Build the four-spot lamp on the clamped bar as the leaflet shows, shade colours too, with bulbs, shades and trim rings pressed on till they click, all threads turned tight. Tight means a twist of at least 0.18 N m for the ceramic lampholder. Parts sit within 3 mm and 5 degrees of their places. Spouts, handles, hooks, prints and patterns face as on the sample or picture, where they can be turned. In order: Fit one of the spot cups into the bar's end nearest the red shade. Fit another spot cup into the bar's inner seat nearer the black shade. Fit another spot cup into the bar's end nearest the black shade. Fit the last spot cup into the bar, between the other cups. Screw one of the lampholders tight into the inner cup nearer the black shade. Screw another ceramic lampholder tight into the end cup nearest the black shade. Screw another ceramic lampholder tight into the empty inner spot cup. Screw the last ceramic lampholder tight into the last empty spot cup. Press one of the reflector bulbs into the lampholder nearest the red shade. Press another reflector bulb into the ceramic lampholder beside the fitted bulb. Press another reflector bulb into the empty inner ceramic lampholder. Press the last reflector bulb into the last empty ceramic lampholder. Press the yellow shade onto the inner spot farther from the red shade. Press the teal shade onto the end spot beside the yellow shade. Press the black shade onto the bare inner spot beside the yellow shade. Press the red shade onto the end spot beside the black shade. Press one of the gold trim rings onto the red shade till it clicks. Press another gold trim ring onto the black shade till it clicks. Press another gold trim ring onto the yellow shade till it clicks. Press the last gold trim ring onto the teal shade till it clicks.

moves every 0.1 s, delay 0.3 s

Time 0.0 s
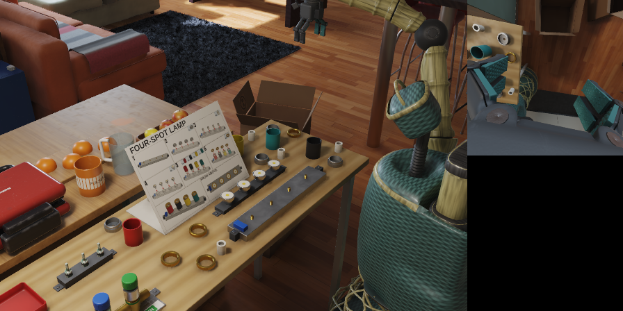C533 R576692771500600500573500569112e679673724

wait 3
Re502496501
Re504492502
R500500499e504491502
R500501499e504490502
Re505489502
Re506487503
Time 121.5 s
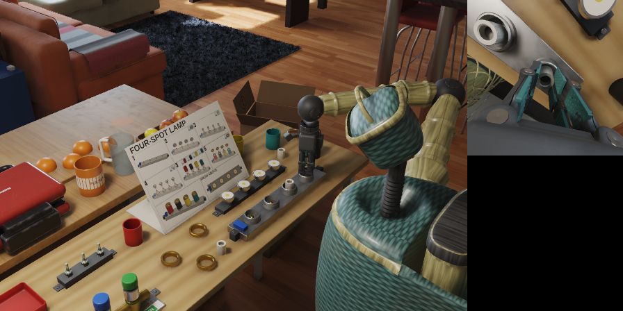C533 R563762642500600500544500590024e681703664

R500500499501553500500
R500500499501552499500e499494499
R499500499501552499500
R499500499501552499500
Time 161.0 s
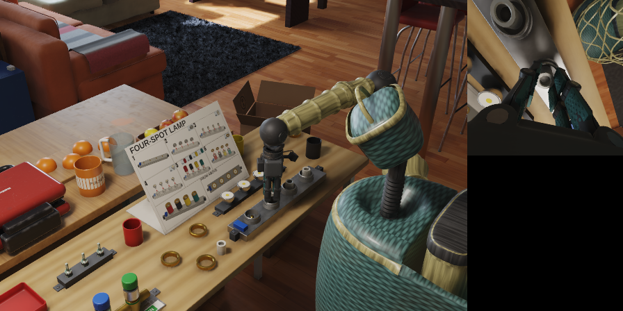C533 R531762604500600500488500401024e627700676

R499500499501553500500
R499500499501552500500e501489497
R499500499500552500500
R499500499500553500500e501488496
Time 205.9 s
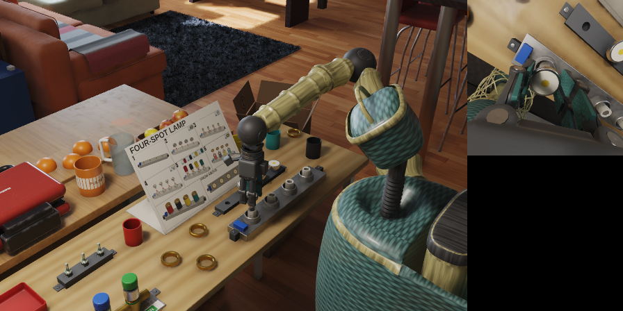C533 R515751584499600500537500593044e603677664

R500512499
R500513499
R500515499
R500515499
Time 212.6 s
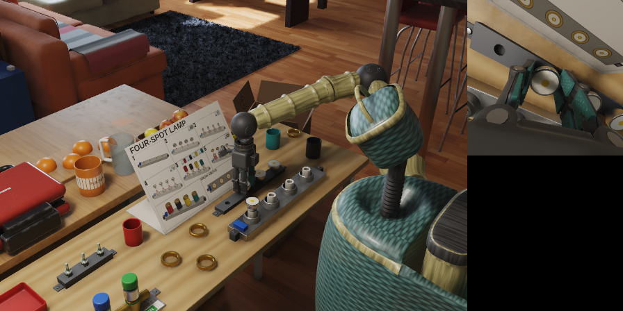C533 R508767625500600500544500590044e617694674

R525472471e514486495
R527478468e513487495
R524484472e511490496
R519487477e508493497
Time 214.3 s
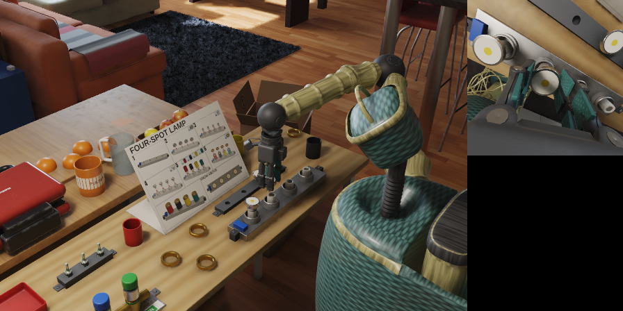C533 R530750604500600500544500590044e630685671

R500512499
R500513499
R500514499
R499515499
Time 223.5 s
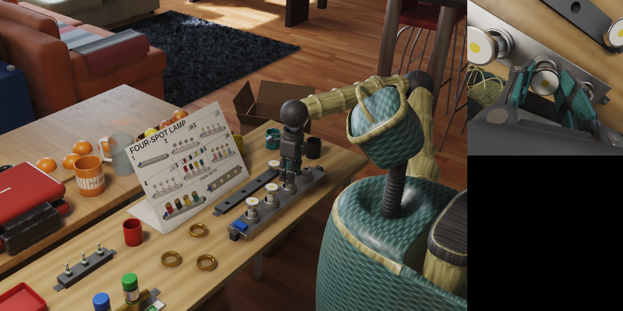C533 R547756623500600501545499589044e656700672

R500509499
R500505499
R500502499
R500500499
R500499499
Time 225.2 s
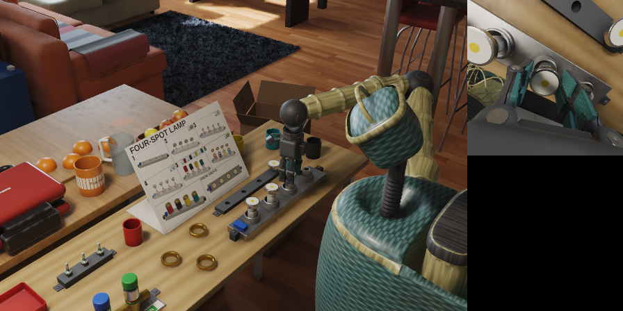C533 R547756623500600500545500589060e657700672

R500484499
R499477502
R497476508
R493483518500500499505e499498500
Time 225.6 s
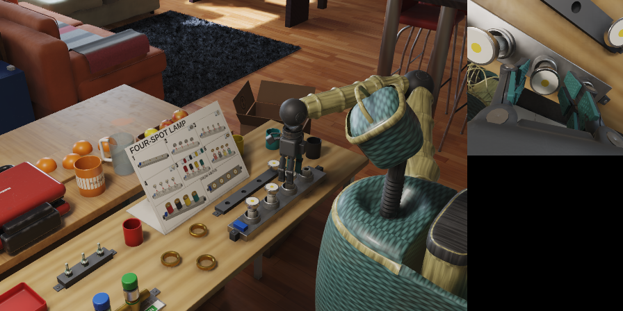C533 R547753623500600500545500589060e657699672

R490494531e498505502
R487503541e499508503
R485509545e498510504
R485512545
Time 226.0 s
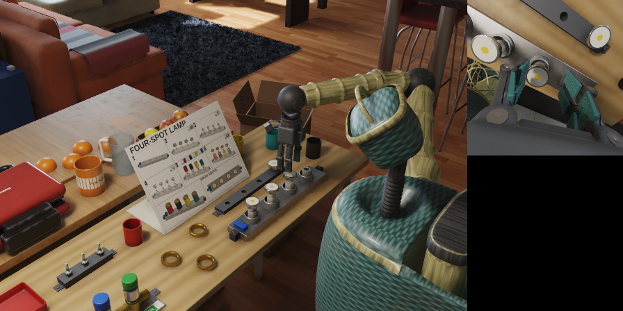C533 R545746630500600500545500589065e657698672

R486515542
R489516534
R492517525
R495516515
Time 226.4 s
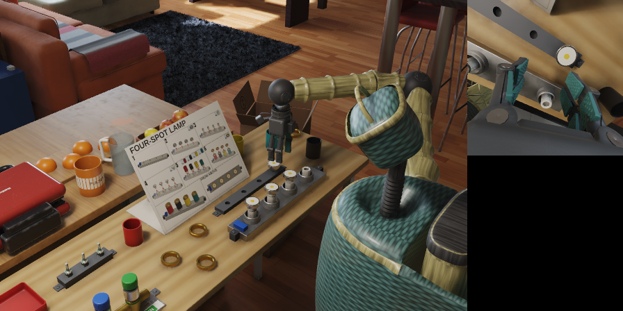C533 R538751650501600499545501589065e655702673

R497512507
R499507502
hold
hold
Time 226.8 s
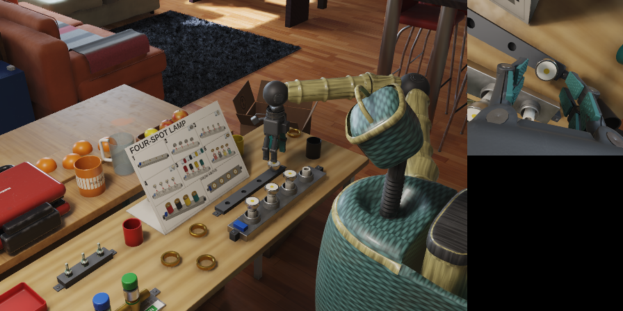C533 R536757658501600499545500589065e654704674

R500500499
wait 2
R500508499
R501516499
R501519500e502510502
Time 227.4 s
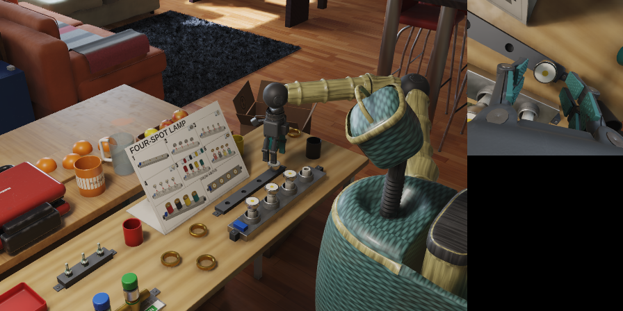C533 R536758658500600500545500589065e654704674

R500518500e501509502
R500515499e501507502
R500510499
R500505499501499501500
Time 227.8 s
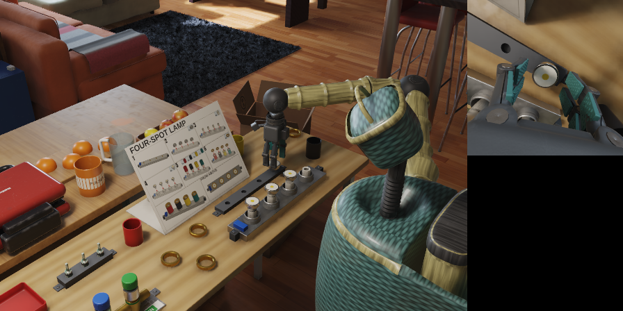C533 R536764658500600500545500589065e655707675

hold
R500499499500500500500
R499499500500500500460
R499500500500500500460
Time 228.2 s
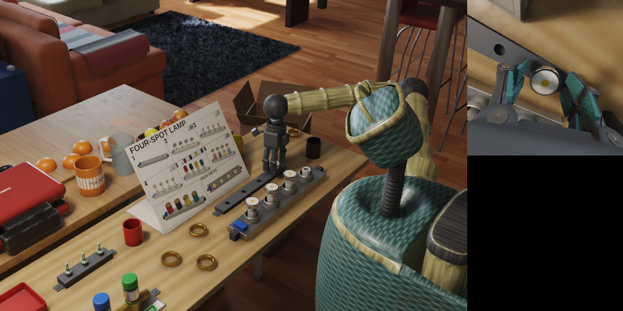C533 R536769657500600500544500590065e655708675

R500500500500500500460
R500500499500500500460
R500500499500500500490
R500500499500500500490
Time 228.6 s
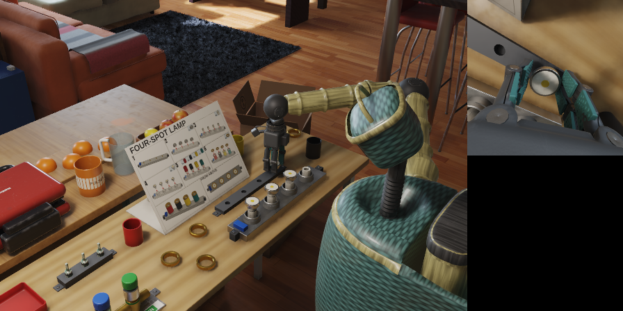C533 R536768658500600500544500590044e655708675

R500500500500500500490
hold
hold
hold
R499500499
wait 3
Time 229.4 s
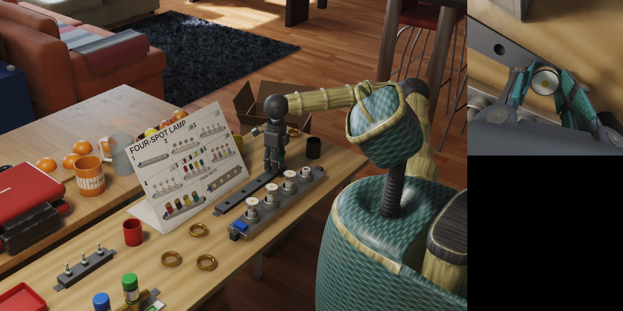C533 R536768658500600500544500590043e655708675

R501488499
R503476498
R512469491
R524468484
R533472480e527503492
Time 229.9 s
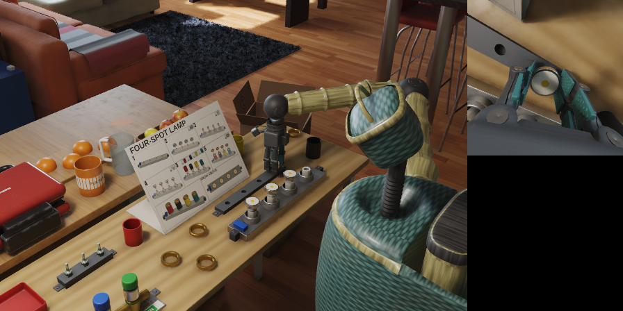C533 R536765657500600500544500590043e656706674

R536478478e529508492
R531484480
R524487484
R517491488
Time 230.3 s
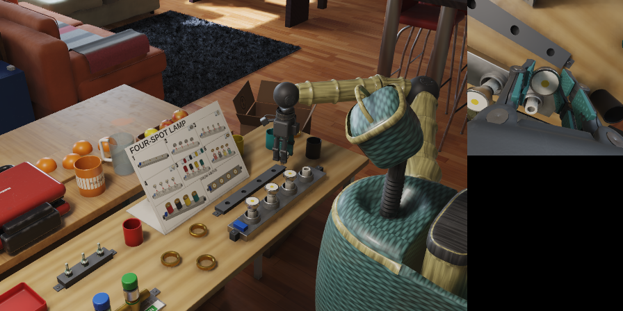C533 R547753651499600501544500590043e667707671

R510495493
R505498497
hold
hold
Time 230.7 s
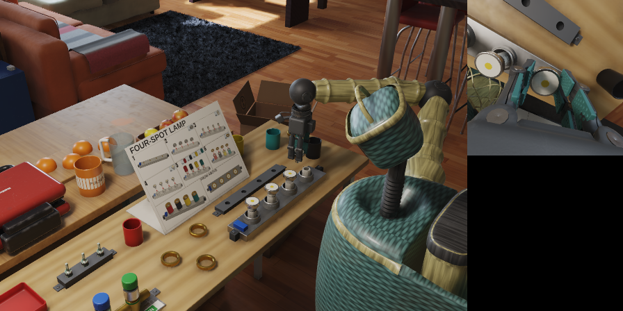C533 R557748645499600501544500590043e674709669

hold
R499500499
hold
R499500499
R499499499
hold
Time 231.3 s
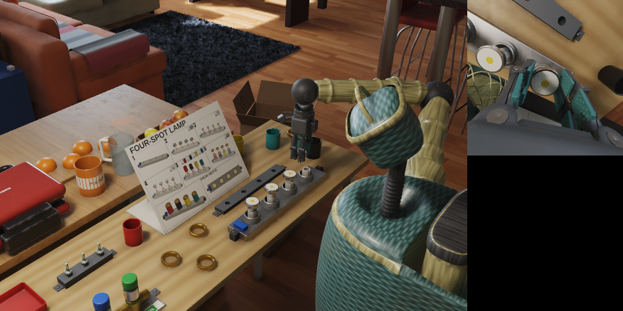C533 R558748644500600500544500590043e674709669

hold
R500500499
R501500498
R507503496
R513506493
R513508493
R509510495500500499500
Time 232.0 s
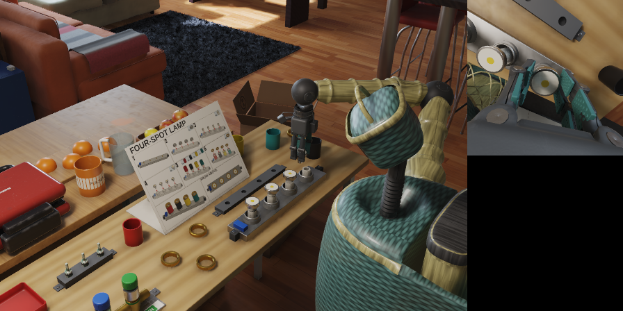C533 R558748644500600500544500590043e675709669

R504511497
R501512498
R500512499
R499514499
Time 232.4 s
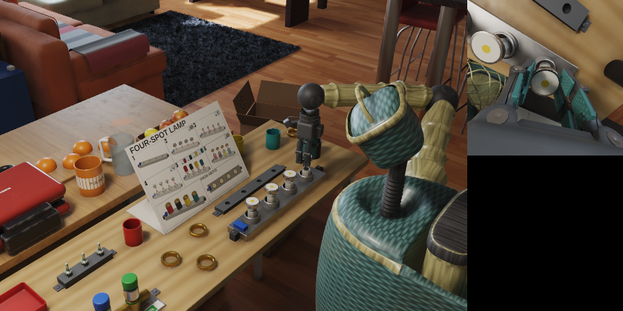C533 R563752642500600500544500590043e679712668

R499513499
R499515499
R499516499
hold
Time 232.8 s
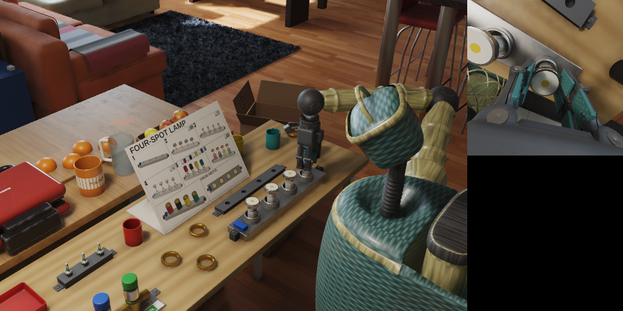C533 R563756642500600501544499590043e679713668

hold
R499513499
R500509499
R500506499
R500502499
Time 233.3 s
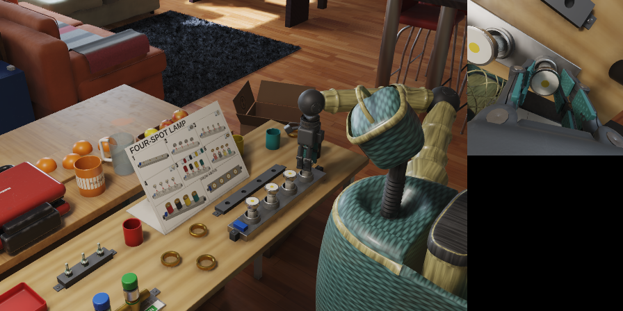C533 R563756642500600502544499590044e679713668

R499500499
R499499499
R500499499
hold
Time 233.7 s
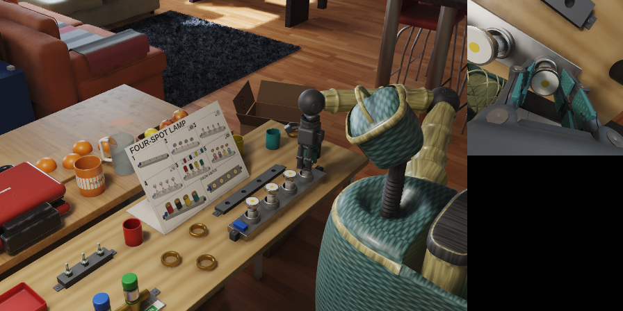C533 R563756642500600501544499590044e680714667

hold
R500500499
R500501499
hold
hold
R500502499499500500516
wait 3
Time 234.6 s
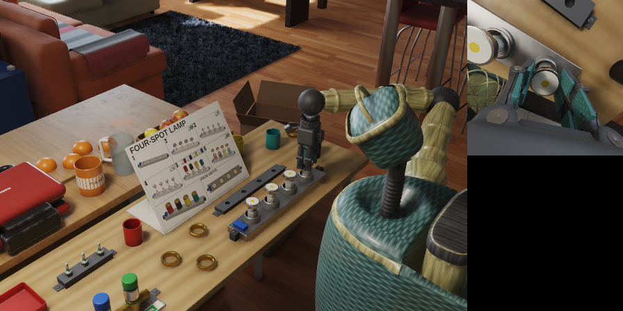C533 R563756642500600501544499590045e680713667

R499493499e498501501
R499482499
R497478502
R492480507
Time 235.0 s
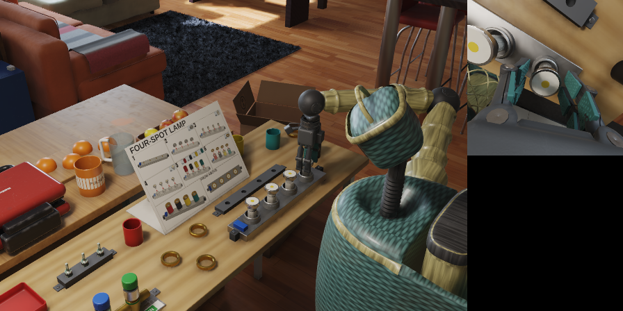C533 R563756641500600500544500590060e680714668

R483487514500500500516
R472496523
R465503530e470488509
R461505534e466491510
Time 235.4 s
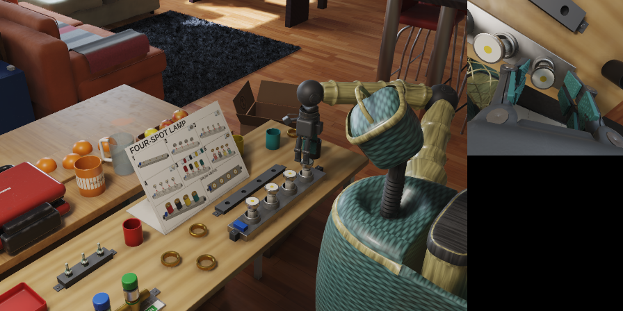C533 R560747645500600500544500590066e676710668

R460505536
R458505536501500500500
R458504536
R458504536e462494507
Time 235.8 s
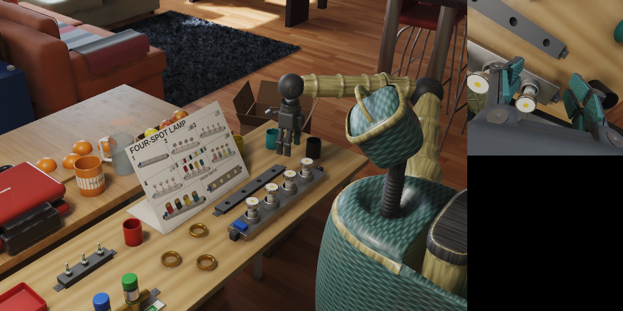C533 R543749659500600499544501590076e662705672

R459504536e462496506
R459505536e460496505
R460505535e462495503
R461504534e461497502
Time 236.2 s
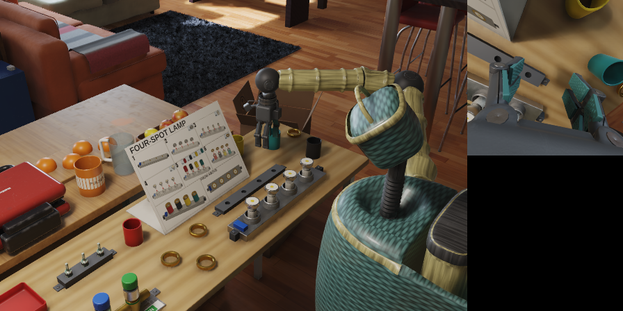C533 R525751674501600499544500590076e645701675

R466504530e465498501
R472503524e470500501
R480501517
R487501511
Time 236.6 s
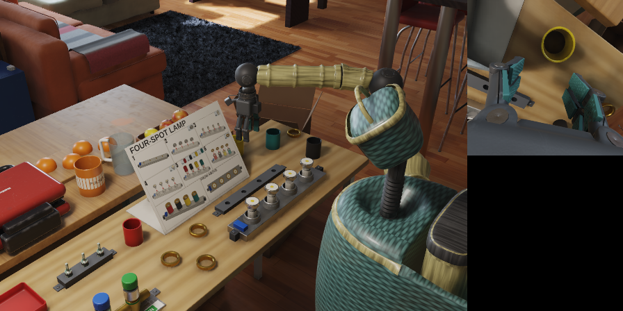C533 R509753689501600499544500590076e628699676

R493500505
R498500502
hold
hold
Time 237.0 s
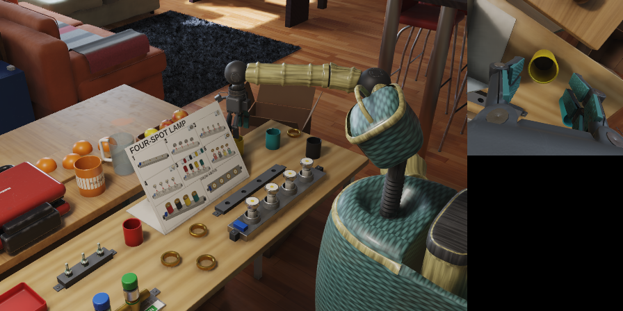C533 R502753694501600500544500590076e621699676

hold
hold
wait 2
R500499500
hold
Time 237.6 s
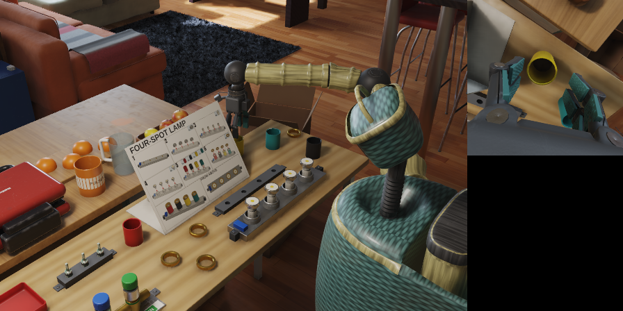C533 R502753695500600500544500590076e621699676

R500499499
hold
R500501499
R498507497
R497515495
R497520495
R499520498e500508502
R500516499e502508502
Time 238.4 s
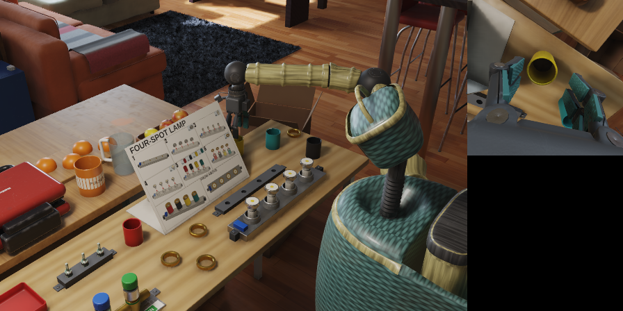C533 R502755694500600500544500590076e620700676

R500511499e500507502
R500505499
hold
hold
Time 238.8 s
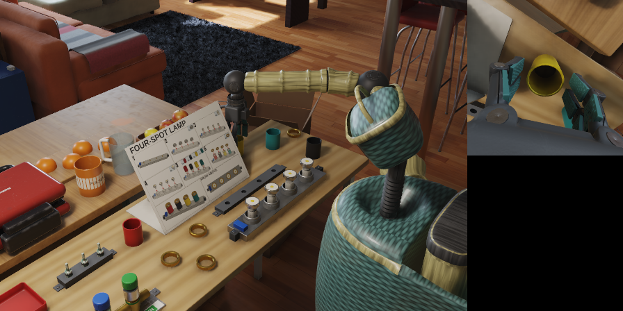C533 R501763693500600500544500590076e620703677

R500500500500500500460
R500500500500500500460
R500500499500500500460
R500499499500500500460
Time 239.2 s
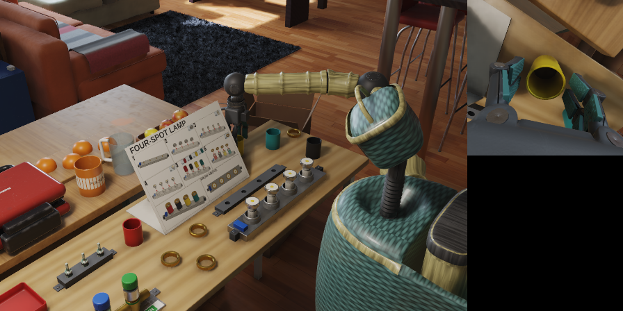C533 R501764693500600500544500590075e620703677

R500500500500500500490
R499499500500500500490
R500499499500501500490
R500499499
hold
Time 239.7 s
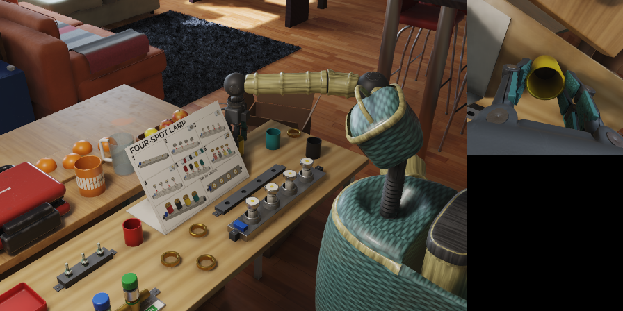C533 R501764693500600500544500590056e620703677

hold
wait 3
R500489499
R500477498
R503464493e504486496
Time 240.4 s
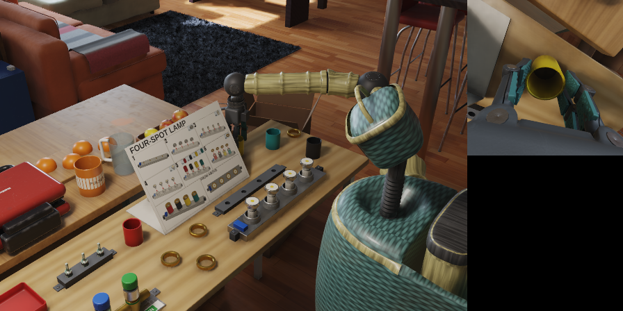C533 R501764693500600500545500589056e620703677

R506459485e508486496
R513463475e514487496
R518470465e519490497
R522481458
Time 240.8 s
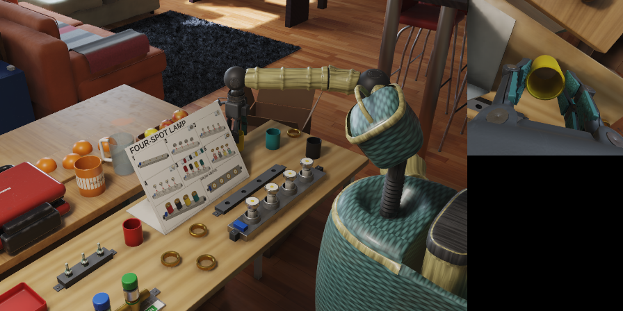C533 R502753691500600500545500589056e622698675

R524488455
R525492454e524498498
R524493453e521499498
R524493453e519498497
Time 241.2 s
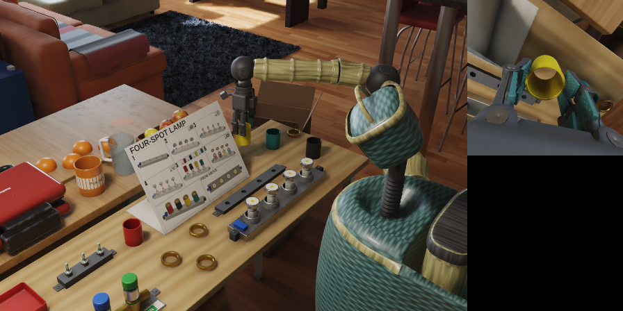C533 R511742676500600501545499589056e632694674

R524492453e518497497
R524492453e517497497
R524493454e515495496
R523494456e513496496
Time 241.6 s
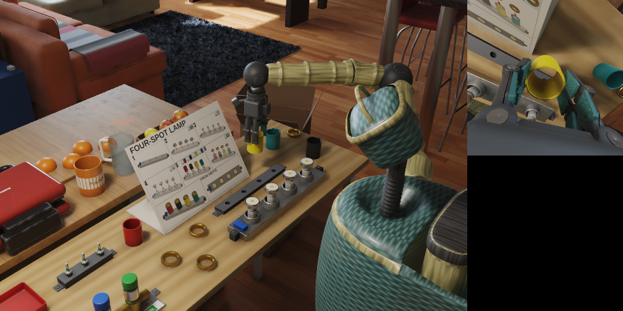C533 R522739656500600501545499589056e641693673

R520493460e510496497
R517494467e508496497
R513496474e506497498
R509498482
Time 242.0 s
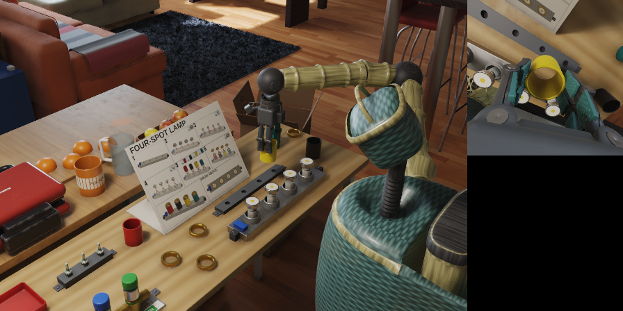C533 R532736637500600501545499589056e647691671

R505499489
R502499495
hold
hold
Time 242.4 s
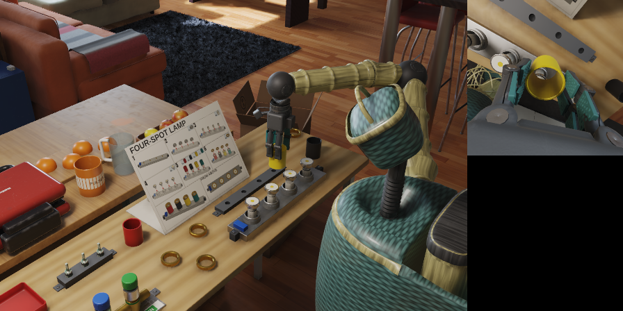C533 R538735628500600500545500589056e649690670

hold
hold
R508501495
R516503492
R520504490
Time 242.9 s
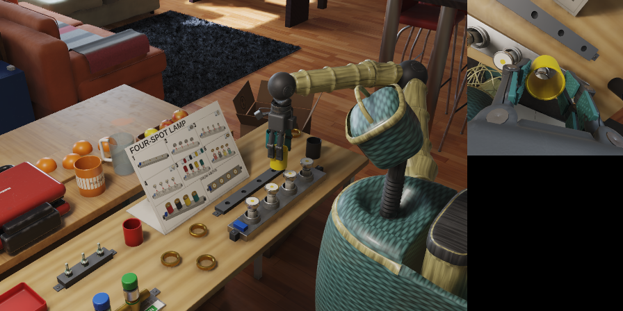C533 R538735627500600500545500589056e649690670

R519505490500499500500
R513508493
R507509496
R502511498e501508503
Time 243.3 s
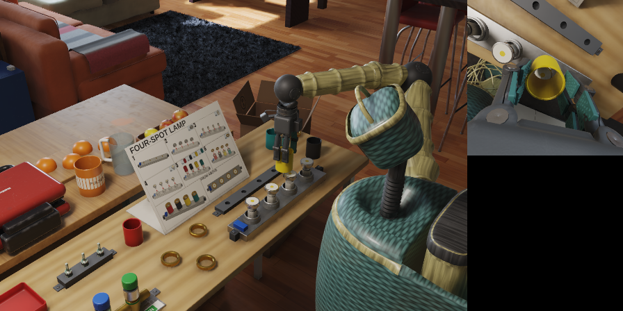C533 R545736624500600500545500589056e656692670

R500514499
R501519500
R501523500
R500522499
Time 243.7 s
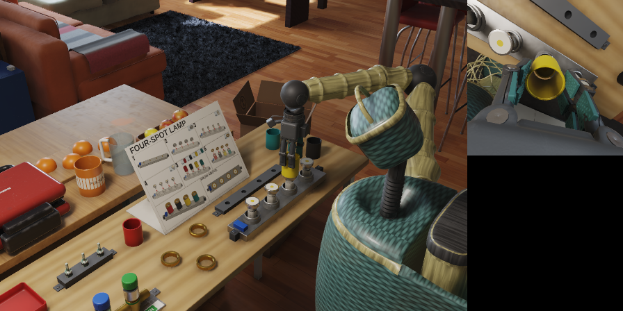C533 R547741622500600500544500590056e657695671

R499518499
R499514499
R500511500
R500511500
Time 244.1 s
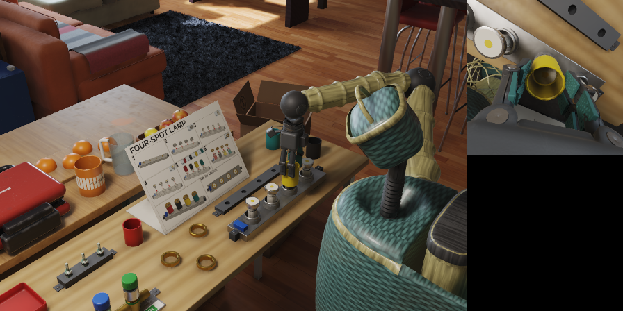C533 R548751622500600500544500590056e657698672

R500511499
R500512499
hold
hold
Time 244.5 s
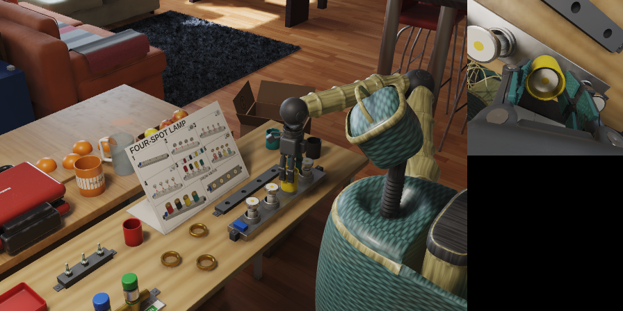C533 R547754622500600501544500590056e657699672

R501508500
Re499506502
R500505500
R499502499
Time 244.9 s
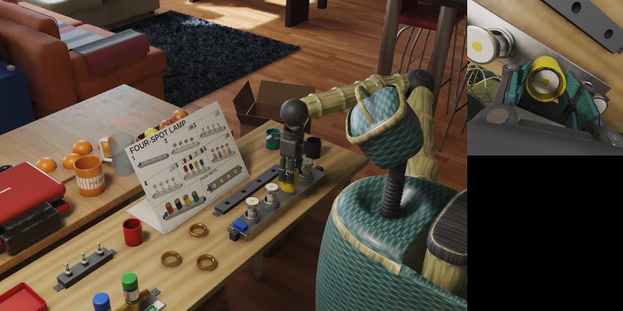C533 R547755622499600501544500590056e657699672

R499500499
R500499499
R500499499
hold
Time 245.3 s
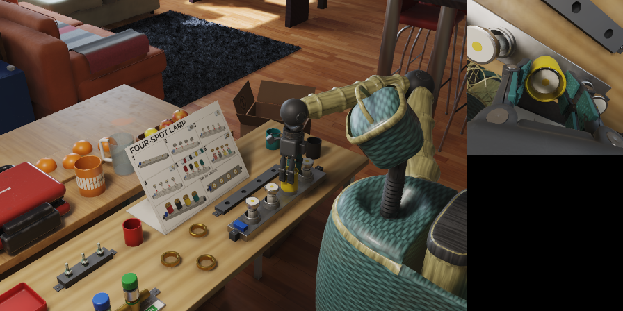C533 R547755622500600501544500590056e657699672

hold
R500499499500500500510
hold
hold
hold
